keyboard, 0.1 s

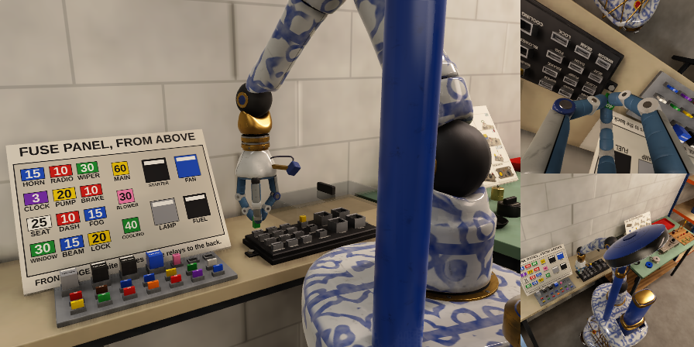R -14 284 827, 0 100 0, -88 0 -47, 4, tips 0 -9 144, 10 4 145, -10 4 145. Base. Camera 376, -1 22 97, 100 3 0

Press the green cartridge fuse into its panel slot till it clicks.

> d23 w8 x1
